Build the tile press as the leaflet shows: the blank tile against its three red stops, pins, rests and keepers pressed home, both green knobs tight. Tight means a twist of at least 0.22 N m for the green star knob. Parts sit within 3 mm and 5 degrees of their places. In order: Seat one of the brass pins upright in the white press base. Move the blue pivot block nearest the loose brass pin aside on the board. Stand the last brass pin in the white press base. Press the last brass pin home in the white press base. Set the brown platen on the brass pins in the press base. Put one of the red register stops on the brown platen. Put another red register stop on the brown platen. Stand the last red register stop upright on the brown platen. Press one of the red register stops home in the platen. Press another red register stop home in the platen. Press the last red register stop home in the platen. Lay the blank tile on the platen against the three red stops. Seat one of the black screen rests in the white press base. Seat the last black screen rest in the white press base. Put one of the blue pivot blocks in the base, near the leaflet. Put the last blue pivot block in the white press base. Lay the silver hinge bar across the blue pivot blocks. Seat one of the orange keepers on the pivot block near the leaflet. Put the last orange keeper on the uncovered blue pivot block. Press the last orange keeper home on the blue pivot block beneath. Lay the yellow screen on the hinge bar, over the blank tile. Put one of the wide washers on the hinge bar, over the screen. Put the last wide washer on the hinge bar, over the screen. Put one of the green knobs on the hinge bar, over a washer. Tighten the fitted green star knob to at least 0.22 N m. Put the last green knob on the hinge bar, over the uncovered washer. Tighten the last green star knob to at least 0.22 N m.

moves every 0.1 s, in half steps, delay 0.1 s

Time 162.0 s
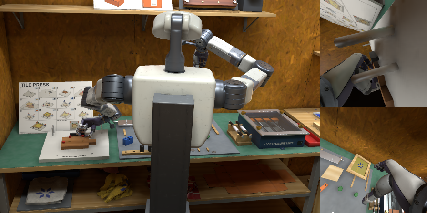C521 R550607692500600500504500600096t515488623i521606624m504606625r487607622l472604602e615590628 L398698665468547418594505466012t518473606i517434608m506456572r490461563l479461558e421629629

Li500501500m500500502r500500502
Lt500501500i500499500r500500502
L500498500
L500496500r500499501
L500492500
L500490500
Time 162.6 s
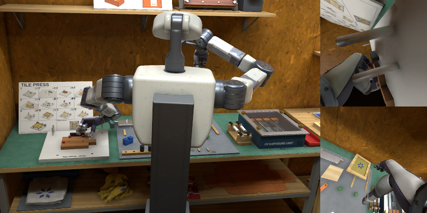C521 R550607692500600500504500600096t515488623i521606624m504606625r487607622l472604602e615590628 L397697665468547418594505466013t517473606i517433608m506456574r490460565l478461559e421629629

L500488500
L500488500
L500490500
hold
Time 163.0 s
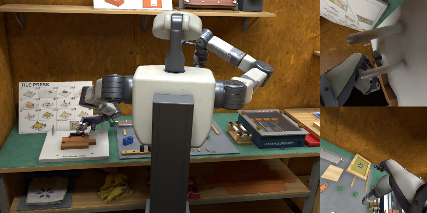C521 R550607692500600500504500600096t515488623i521606624m504606625r487607622l472604602e615590628 L398695665468548418594505466013t517473606i517433608m506456574r490460566l478461559e419628629

L500500500
hold
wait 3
L494490523509500495500
L489478549516500492500
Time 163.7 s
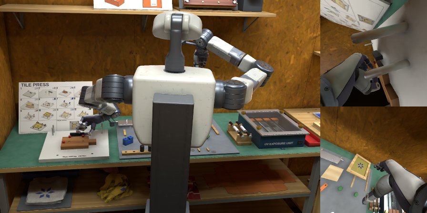C521 R550607692500600500504500600096t515488623i521606624m504606625r487607622l472604602e615590628 L397695665468548418594505466013t517473606i517433608m506456574r490460566l478461559e419627629

L485466578527500488500
L484460590534502487500
L482454591538502487500
L487454579537502485500
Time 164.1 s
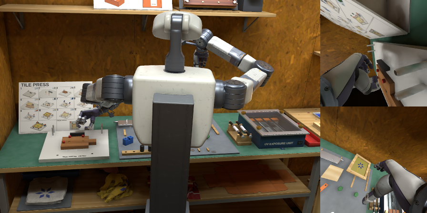C521 R550607692500600500504500600096t515488623i521606624m504606625r487607622l472604602e615590628 L395690678472562427594503467013t517473606i517433608m506456574r490460566l478461559e421623632

L492454558539502484500e460456494
L497454538541502483500
L503458510539502484500
L510458488539502484500
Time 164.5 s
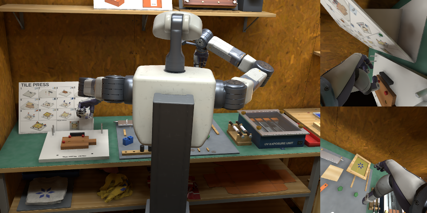C521 R550607693500600500504500600096t515488623i521606624m504606625r487607622l472604602e615590628 L394682691478581445594502466013t517473606i517433608m506456574r490460566l478461559e415615631

L519460458539502484500
L524460435539500484500
L532462411539500484500
L536464397536500483500e413474392
